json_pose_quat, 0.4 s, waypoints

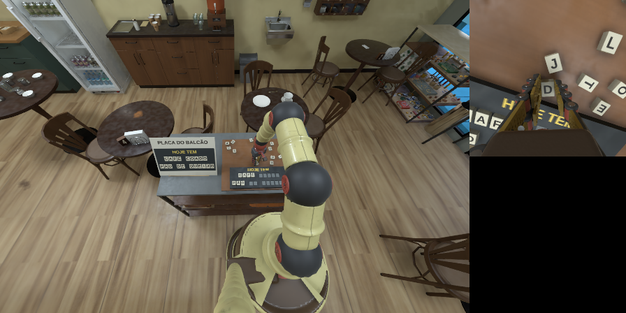R 605 13 41, 0 -1 -100, 40 -92 1, 24. Base. Head -2 59. Camera 49 190 1068, 51 -1 -86, -3 -100 0
{"arm": {"position": [0.605, 0.013, 0.041], "rotation": [0.003, 0.979, 0.206, 0.000], "gripper": 0.024}, "base": [0.000, 0.000, 0.000], "head": [-0.026, 1.034]}

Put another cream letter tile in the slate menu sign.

{"arm": {"position": [0.603, 0.012, 0.064], "gripper": 0.020}, "head": [-0.028, 1.033]}
